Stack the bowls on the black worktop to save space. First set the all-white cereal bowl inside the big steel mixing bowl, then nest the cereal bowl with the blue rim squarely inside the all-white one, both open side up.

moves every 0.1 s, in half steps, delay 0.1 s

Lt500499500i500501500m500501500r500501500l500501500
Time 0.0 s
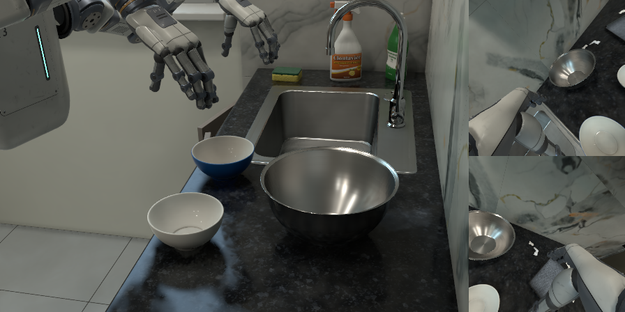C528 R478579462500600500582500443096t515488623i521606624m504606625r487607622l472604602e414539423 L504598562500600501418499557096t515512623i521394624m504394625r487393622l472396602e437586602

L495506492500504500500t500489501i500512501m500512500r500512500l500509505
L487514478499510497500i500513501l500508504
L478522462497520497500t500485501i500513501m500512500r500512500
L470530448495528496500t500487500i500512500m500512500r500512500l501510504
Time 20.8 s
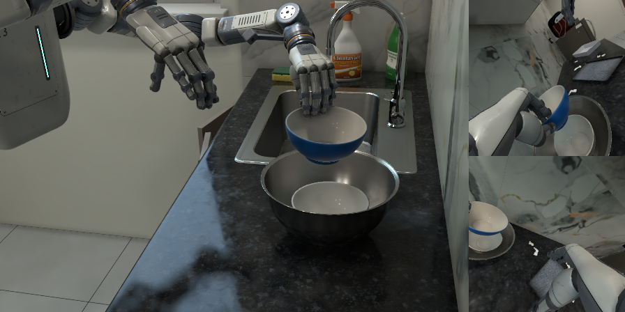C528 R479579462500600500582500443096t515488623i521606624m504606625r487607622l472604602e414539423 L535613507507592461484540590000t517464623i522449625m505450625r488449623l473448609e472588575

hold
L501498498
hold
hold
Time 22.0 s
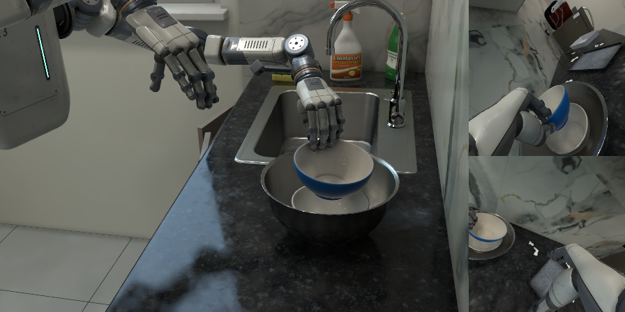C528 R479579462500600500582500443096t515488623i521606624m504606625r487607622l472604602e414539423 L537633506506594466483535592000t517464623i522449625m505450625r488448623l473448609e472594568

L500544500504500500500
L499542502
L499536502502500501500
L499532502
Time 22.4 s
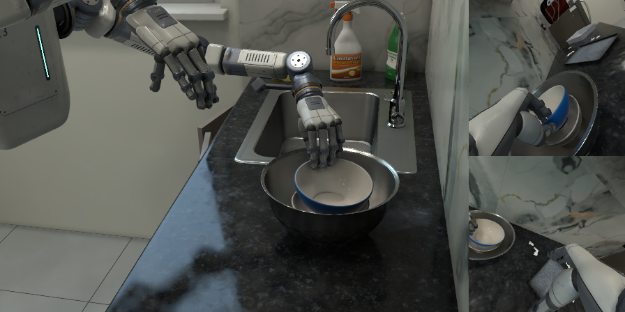C528 R479579462500600500582500443096t515488623i521606624m504606625r487607622l472604602e414539423 L537643506506595469483532593000t517464623i522449625m505450625r488448623l473448609e472597565

L499526502
L499522504
L499520504501500498500t502471486i497521490m500512494r501506497l500501500
L499516502
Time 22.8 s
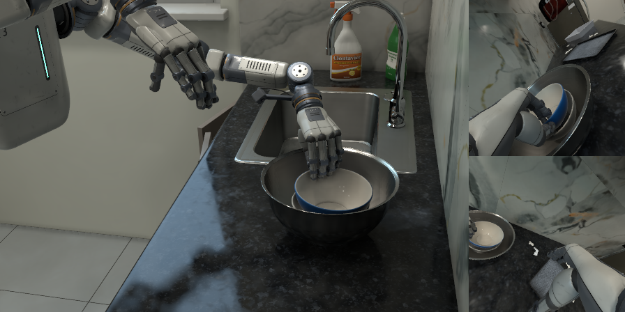C528 R478579462500600500582500443096t515488623i521606624m504606625r487607622l472604602e414539423 L537648506506595469483532593000t517462623i522449625m505451624r488450622l473448609e472598563

L499508502m500510495
L500502500m502508496r500503499l500501500
L500500500
hold
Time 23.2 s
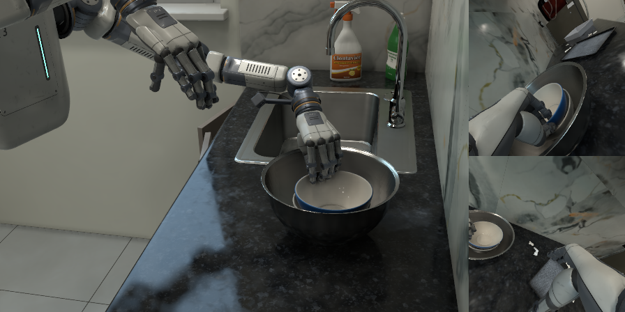C528 R478579462500600500582500443096t515488623i521606624m504606625r487607622l472604602e414539423 L537649506506595469483532593000t517463623i522450625m503453624r488451622l473449609e471599562

L500500500502500501500t501473488i498517492m502507497l500501500
Lt500488496i499507497m501503499r500501500
L502498501t500501500i500499500m500499500r500499500l500499500
Lt500502500i501497500m499497499r500497500l500496500
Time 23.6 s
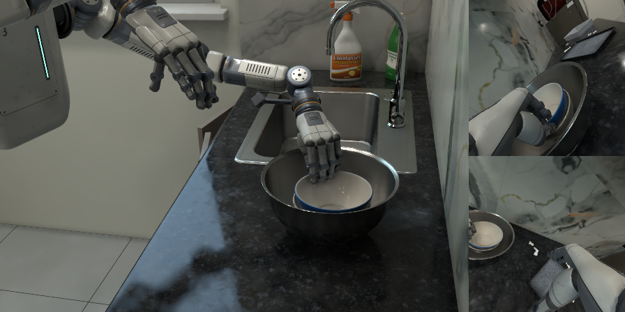C528 R478579462500600500582500443096t515488623i521606624m504606625r487607622l472604602e414539423 L537649506506595470483531594000t517465624i521450625m504452625r487451622l473450609e472599562

Lt500504500i501494501m499494500r500495500l500495500
Lt499507500i500488501m499485501r500488500l499489500
Lt498508500i500490500m500488501r500489500l500492500
Lt498501500i499496499m501494500r500494500l500494500
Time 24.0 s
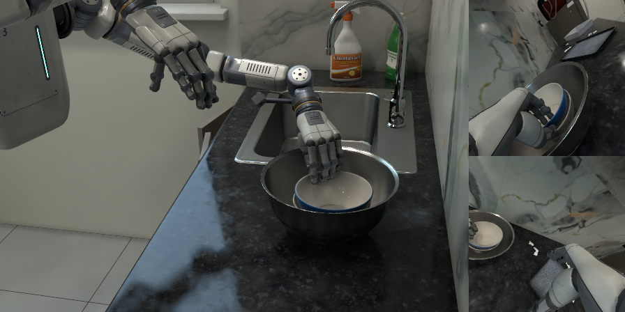C528 R478579462500600500582500443096t515488623i521606624m504606625r487607622l472604602e414539423 L537649506506595470483531594017t516472624i521440626m503440625r487441622l472440609e472599562

L499490502t499510501i500489500m501488500r500488500l499487500
L499476504t499512501i500484500m501486500r500484500l500483500
L497452507t500511500m500486500l500485500e500482530
L496428509t500506500m500491500r500491500l501490500e502472541
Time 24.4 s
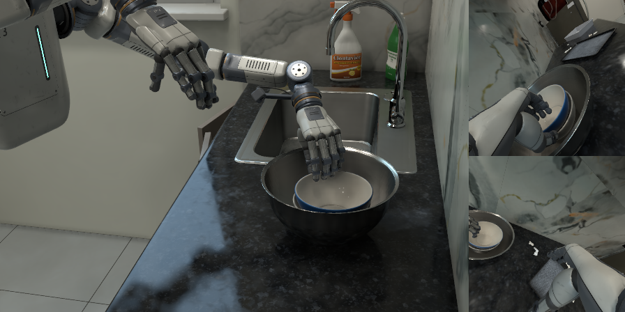C528 R479579462500600500582500443096t515488623i521606624m504606625r487607622l472604602e414539423 L537644507506595470483531594042t515482625i521425626m504426625r487425622l472424609e471597566

L496414518499500502500m500496500l500496500
L494408528
L493418536
L490436543
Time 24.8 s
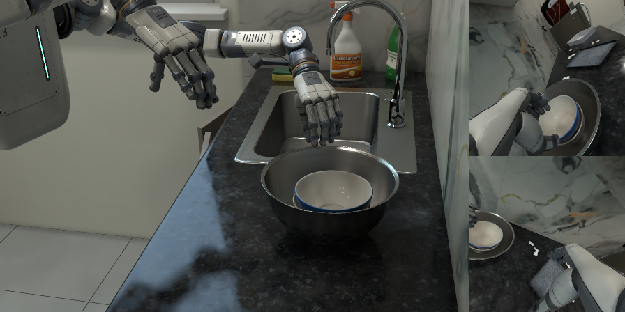C528 R478579462500600500582500443096t515488623i521606624m504606625r487607622l472604602e414539423 L536625513506595470483531594047t515485624i521423625m504422625r487422622l473420609e471590575

L491456541
L494474534
L496488522
hold
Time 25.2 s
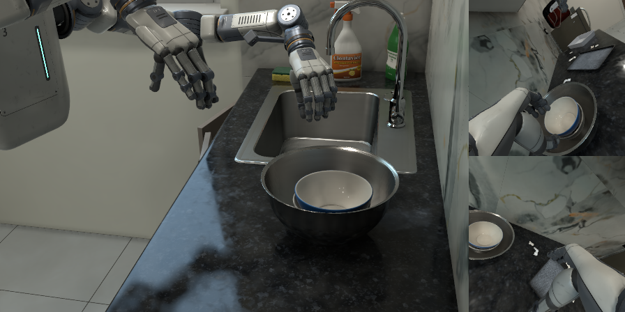C528 R478579462500600500582500443096t515488623i521606624m504606625r487607622l472604602e414539423 L535618520506595470483531594047t515485624i521423625m504422625r487422622l473420609e469586580

hold
hold
hold
L500500500
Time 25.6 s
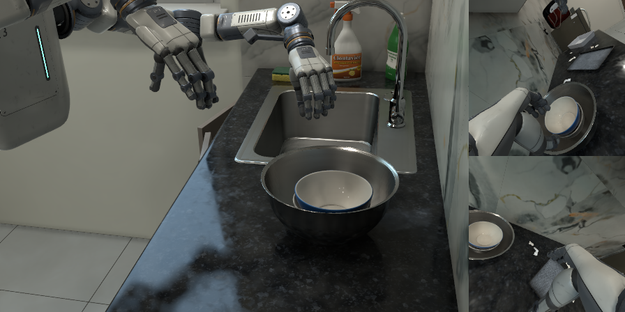C528 R478579462500600500582500443096t515488623i521606624m504606625r487607622l472604602e414539423 L534618520505595470483531594047t515485624i521423625m504422625r487422622l473420609e469586580

hold
hold
hold
hold
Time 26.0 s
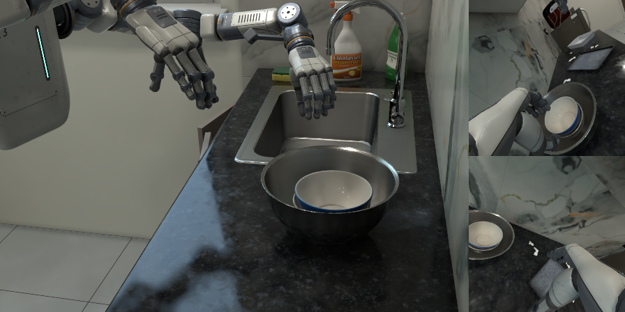C528 R478579462500600500582500443096t515488623i521606624m504606625r487607622l472604602e414539423 L534618520505595470483531594047t515485624i521423625m504422625r487422622l473420609e469586580

done
